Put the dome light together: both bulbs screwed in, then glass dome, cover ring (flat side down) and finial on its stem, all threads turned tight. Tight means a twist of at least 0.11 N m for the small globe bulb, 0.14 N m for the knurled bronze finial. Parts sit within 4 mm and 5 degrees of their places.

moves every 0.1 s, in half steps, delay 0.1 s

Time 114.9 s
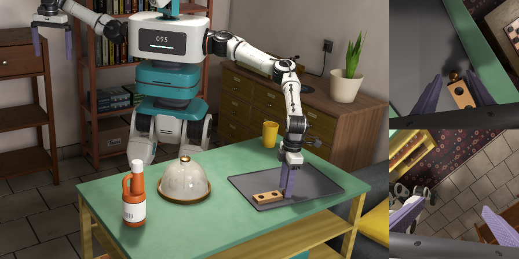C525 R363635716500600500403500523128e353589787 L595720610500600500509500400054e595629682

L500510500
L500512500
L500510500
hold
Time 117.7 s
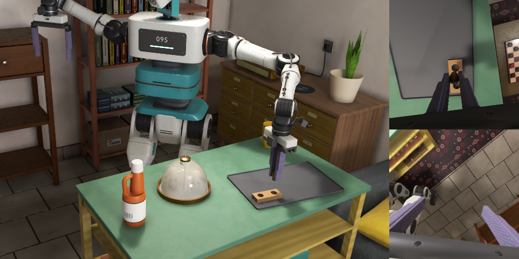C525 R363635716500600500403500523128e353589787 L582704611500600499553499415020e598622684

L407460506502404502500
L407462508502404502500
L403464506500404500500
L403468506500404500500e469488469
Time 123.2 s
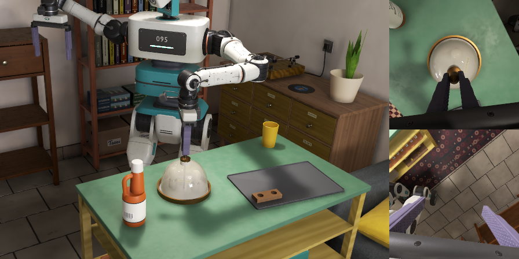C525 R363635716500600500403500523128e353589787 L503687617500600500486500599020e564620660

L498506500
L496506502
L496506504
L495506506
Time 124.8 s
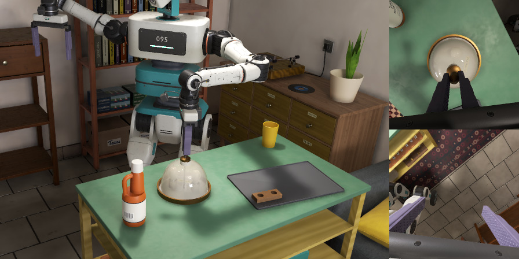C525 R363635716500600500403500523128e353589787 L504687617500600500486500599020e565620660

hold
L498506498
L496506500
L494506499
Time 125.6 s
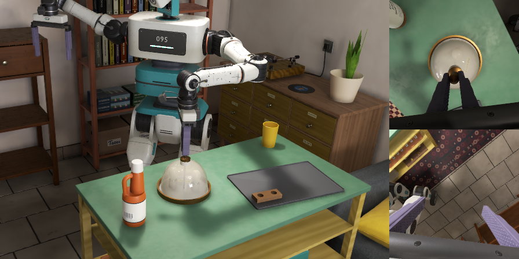C525 R363635716500600500403500523128e353589787 L503687616500600500486500599020e563620660

L496506504
L495506506
L497506506
L499506506
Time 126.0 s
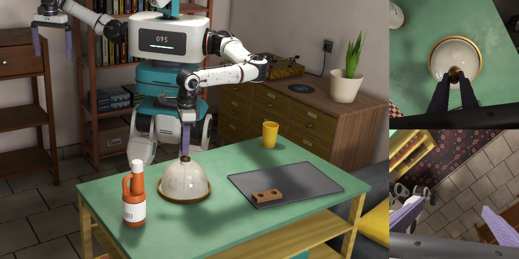C525 R363635716500600500403500523128e353589787 L502687616500600500486500599020e563620660

L501506506
L501506506
L503506506
hold
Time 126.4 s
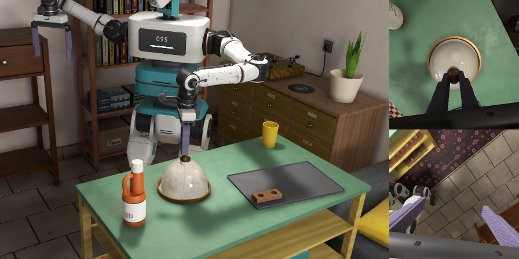C525 R363635716500600500403500523128e353589787 L502687617500600499486501599020e564620660

L504506504
L506506503
L506508503
L506506503
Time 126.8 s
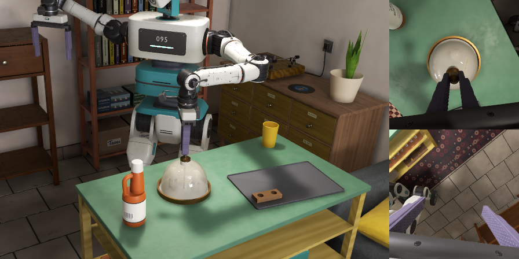C525 R363635716500600500403500523128e353589787 L502687618500600500486500599020e565621660

L508506503
hold
L506508501
L506508499
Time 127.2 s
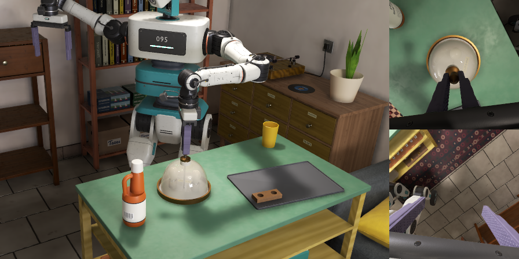C525 R363635716500600500403500523128e353589787 L503687618500600500486500599020e565621660

L506506499
L506506497
hold
L504506496
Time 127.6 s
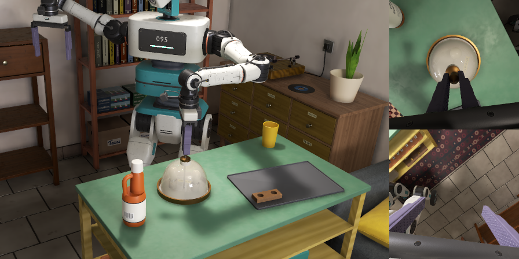C525 R363635716500600500403500523128e353589787 L503687617500600500486500599020e565621660

hold
L502506496
L500506496
L500506496
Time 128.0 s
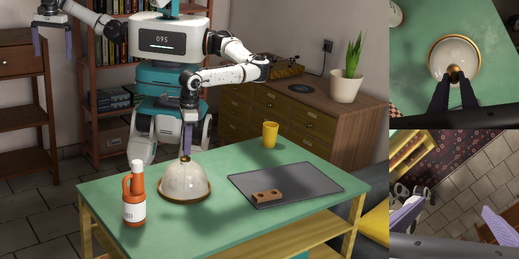C525 R363635716500600500403500523128e353589787 L504687617500600500486500599020e565621660

L500506496
L498506496
L498506496
L498506496
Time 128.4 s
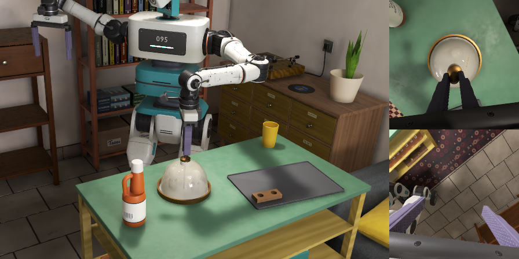C525 R363635716500600500403500523128e353589787 L504687616500600500486500599020e564621660

L496506498
L496506500
L496506500
L496506500
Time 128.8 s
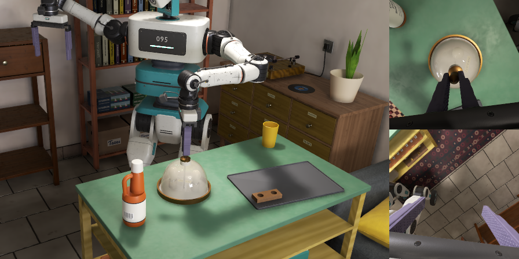C525 R363635716500600500403500523128e353589787 L503687616500600500486500599020e564621660

L494506501
L494504501
hold
L496506502
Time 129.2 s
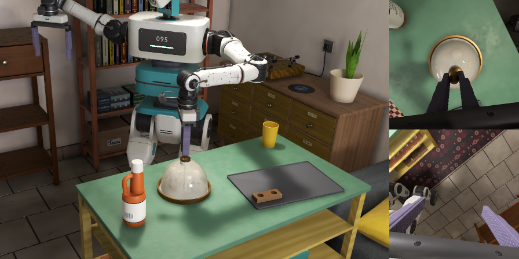C525 R363635716500600500403500523128e353589787 L502687616500600500486500599020e563621660

L498506504
L498506504
L498506504
hold
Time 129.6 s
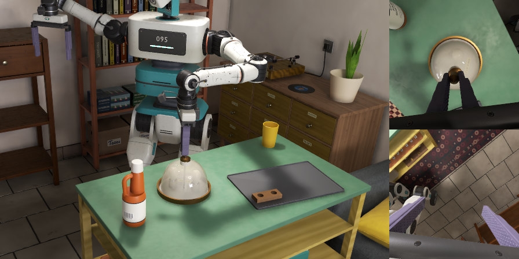C525 R363635716500600500403500523128e353589787 L502687616500600500486500599020e563621660

L497506506
L497506508
L499506506
L502506504
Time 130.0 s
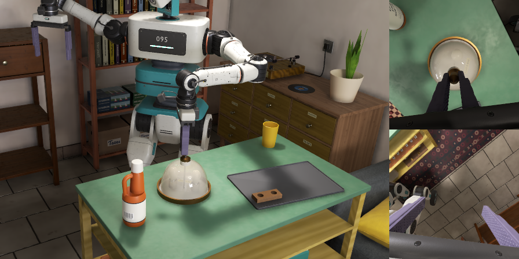C525 R363635716500600500403500523128e353589787 L501687617500600499486501599020e563621660

L501506506
L503506506
hold
L504506504
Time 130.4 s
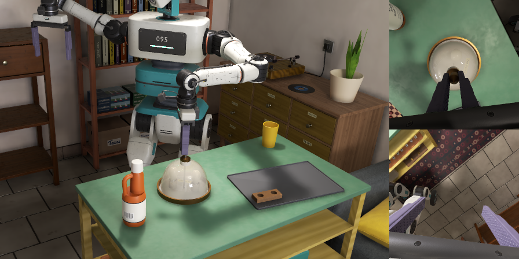C525 R363635716500600500403500523128e353589787 L502687617500600499486501599020e564621660

hold
L504508504
L506508505
L506506505
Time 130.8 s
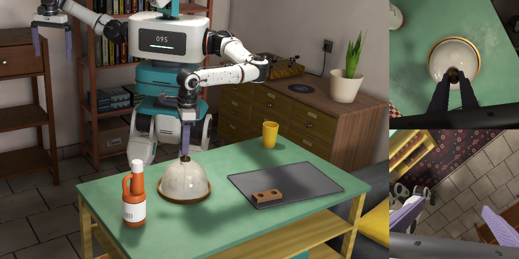C525 R363635716500600500403500523128e353589787 L502687618500600499486501599020e564621660

L506506503
L506506503
L506508503
L506506503
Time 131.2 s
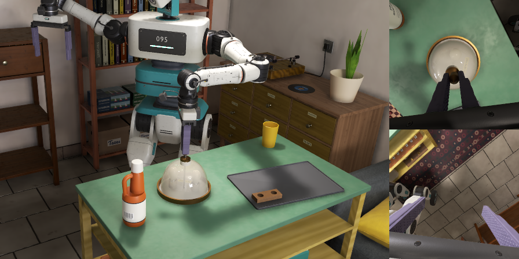C525 R363635716500600500403500523128e353589787 L503687618500600500486500599020e565621660

L508506503
L506508501
L506506499
hold
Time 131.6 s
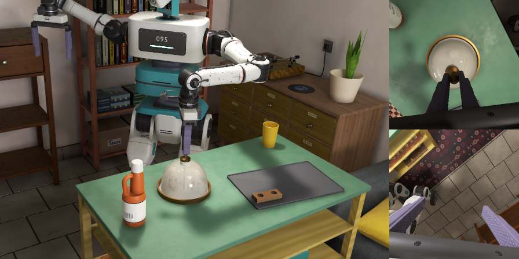C525 R363635716500600500403500523128e353589787 L503687618500600500486500599020e565621661

L504508498
L504506496
hold
L504506498
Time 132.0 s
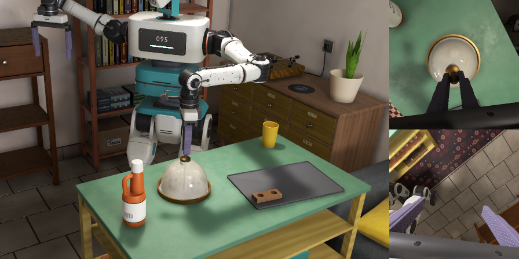C525 R363635716500600500403500523128e353589787 L504687618500600500486500599020e565621661

L504506496
hold
L502506496
hold
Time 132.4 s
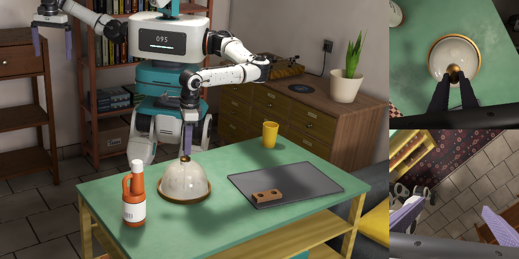C525 R363635716500600500403500523128e353589787 L504687617500600500486500599020e565621661

L500506498
L500506496
L501506494
hold
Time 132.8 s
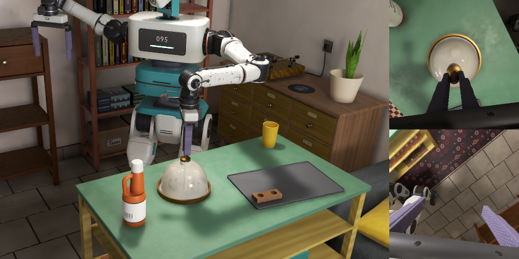C525 R363635716500600500403500523128e353589787 L504687617500600500486500599020e565621660

L498506498
L498506498
L498506496
L496506496
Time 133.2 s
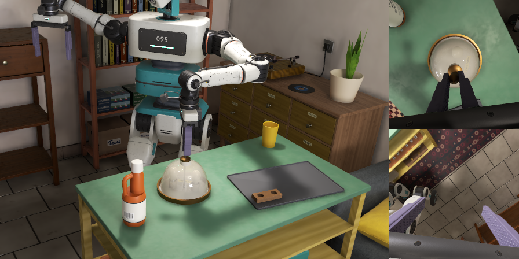C525 R363635716500600500403500523128e353589787 L504687616500600500486500599020e564621660

hold
L496506500
hold
L496506500
L494506499
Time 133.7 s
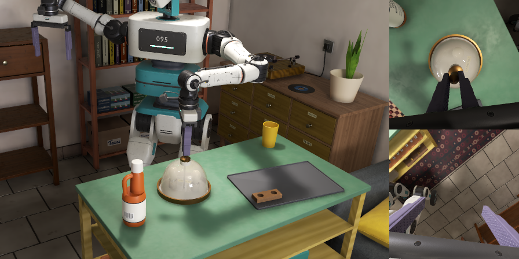C525 R363635716500600500403500523128e353589787 L503687616500600500486500599020e564621660

L494506499
L494504499
hold
L498506502
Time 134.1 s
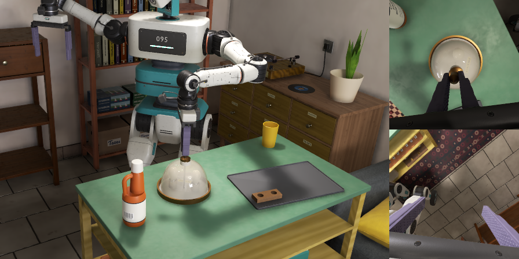C525 R363635716500600500403500523128e353589787 L502687616500600500486500599020e563621660

L498506502
L496506502
L496506504
L495506506
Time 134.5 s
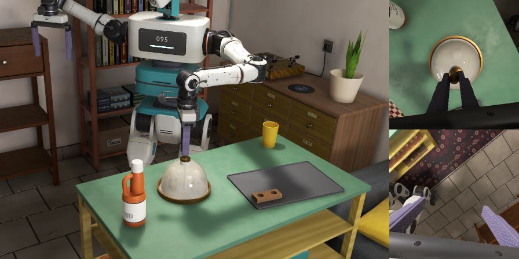C525 R363635716500600500403500523128e353589787 L502687616500600500486500599020e563621660

hold
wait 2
L500506504
L499506506
L499506506
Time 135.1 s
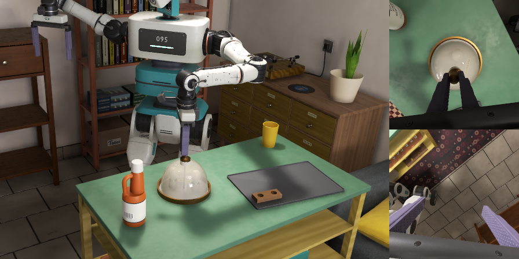C525 R363635716500600500403500523128e353589787 L502687616500600500486500599020e563621660

L499506506
hold
L501506506
hold
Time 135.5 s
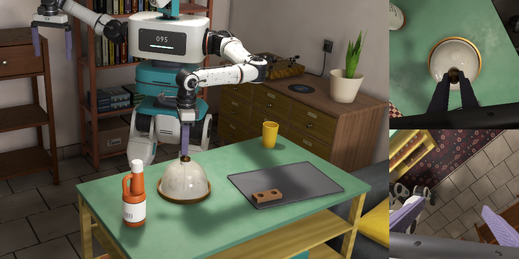C525 R363635716500600500403500523128e353589787 L501687617500600499486501599020e563621660

L502508504
L502506504
L503506506
hold
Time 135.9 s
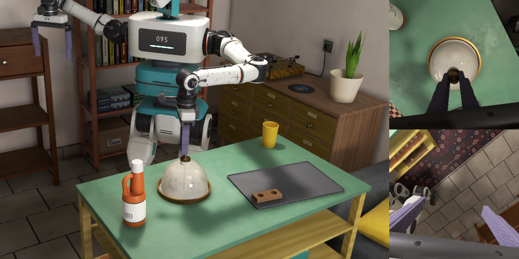C525 R363635716500600500403500523128e353589787 L501687617500600499486501599020e564621660

L504508504
hold
L506506505
hold
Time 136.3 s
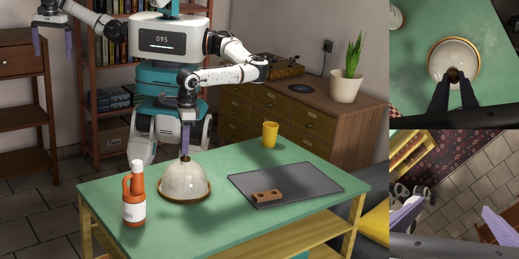C525 R363635716500600500403500523128e353589787 L502687618500600499486501599020e564621660

L506508505
L506508503
hold
L506506501
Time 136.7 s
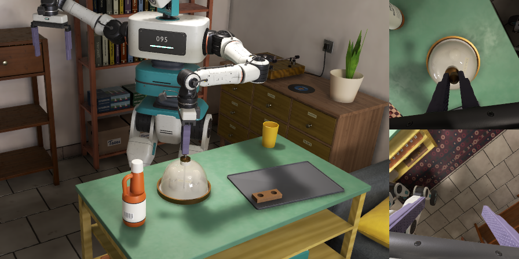C525 R363635716500600500403500523128e353589787 L502687618500600499486501599020e565621660

L508506501
L510508501
hold
L504506500
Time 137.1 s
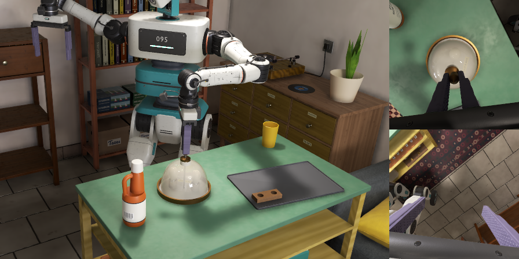C525 R363635716500600500403500523128e353589787 L503687618500600500486500599020e565621661

L504506498
L506508499
hold
L504506498
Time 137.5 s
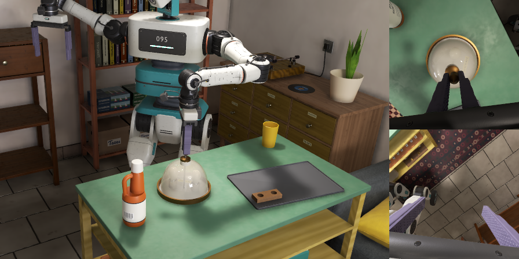C525 R363635716500600500403500523128e353589787 L503687618500600500486500599020e566621661

L506506497
hold
L504508498
L502506496
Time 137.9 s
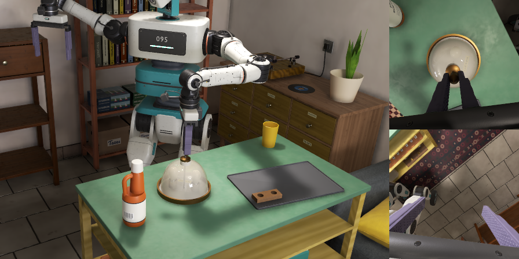C525 R363635716500600500403500523128e353589787 L504687618500600500486500599020e566621661

hold
L502508496
hold
hold
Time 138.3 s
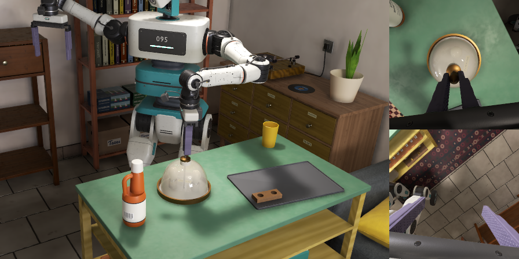C525 R363635716500600500403500523128e353589787 L504687617500600500486500599020e565621661

hold
L502510498
L502516498
L502518498
L502520498
hold
L500502498500500500500
hold
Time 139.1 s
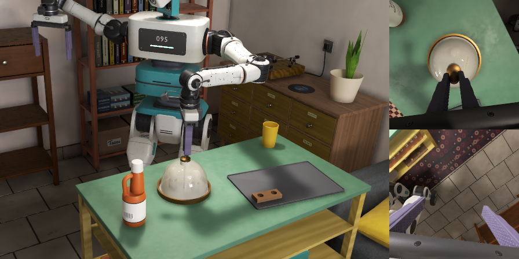C525 R363635716500600500403500523128e353589787 L504687617500600500486500599020e565622661

hold
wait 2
L500500500
L498498502
L496498502
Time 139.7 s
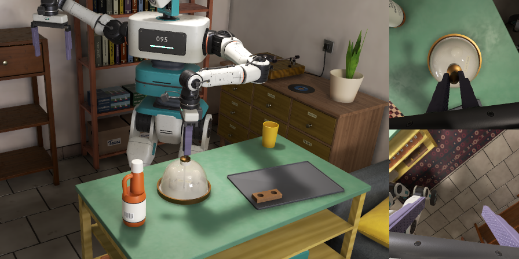C525 R363635716500600500403500523128e353589787 L504687617500600500486500599020e565622661

L494498501
hold
hold
hold
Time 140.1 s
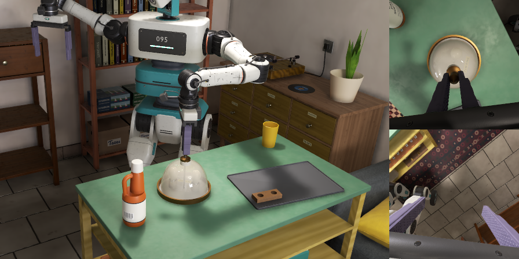C525 R363635716500600500403500523128e353589787 L503687617500600500486500599020e565621660

L500502500
L500506498
L500510498
L500508500
L500506500
